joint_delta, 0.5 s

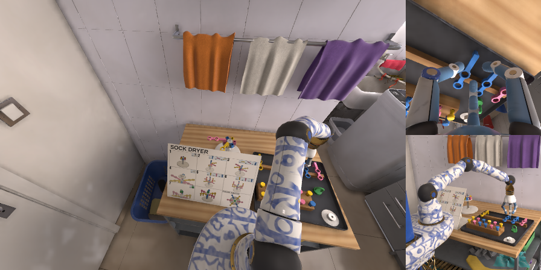R joints 7 66 -44 70 47 61 36, 563 -293 63, 1 0 -100, -3 -100 0, 40, tips 0 -28 147, 24 14 146, -24 14 147. Torso joints 595. Base. Camera 18 164 797, 66 11 -74, 17 -99 0

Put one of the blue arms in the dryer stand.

R508523515497509476495499t500500500i500500500m500500500
